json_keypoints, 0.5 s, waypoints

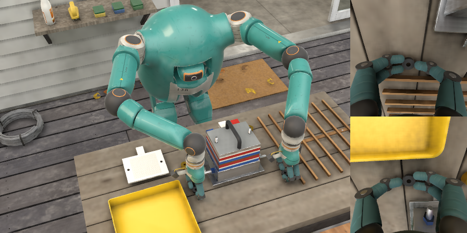R 626 -162 1, 1 0 -100, -100 0 -1, 20, tips 0 -20 129, 12 17 130, -12 16 131. L 664 160 2, 0 0 -100, -100 1 0, 19, tips 0 20 130, 12 -16 131, -12 -17 131. Base. Camera 1437 -438 1146, -71 19 -68, 31 95 -5
{"right": {"points": [624.3, -161.8, 120.9, 645.6, -162.3, 1.1, 605.8, -162.3, 0.6], "thumb": [0.0, -20.4, 129.2], "index": [11.5, 16.6, 130.3], "middle": [-11.5, 16.5, 130.8]}, "left": {"points": [663.5, 159.9, 122.0, 644.1, 160.0, 2.0, 683.4, 159.7, 2.1], "thumb": [0.0, 20.1, 130.3], "index": [11.5, -15.9, 131.4], "middle": [-11.5, -16.7, 131.1]}, "base": [0.0, 0.0, 0.000]}

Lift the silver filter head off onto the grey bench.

{"right": {"points": [624.1, -161.8, 165.5, 653.2, -162.4, 45.9, 597.8, -162.3, 45.2], "thumb": [0.0, -27.3, 129.2], "index": [11.5, 25.4, 130.3], "middle": [-11.5, 26.0, 130.7]}, "left": {"points": [663.7, 160.1, 166.7, 635.3, 160.1, 46.6, 692.4, 160.0, 46.7], "thumb": [0.0, 27.4, 129.1], "index": [11.5, -25.9, 131.2], "middle": [-11.5, -25.8, 131.1]}, "base": [-0.1, 0.0, 0.000]}
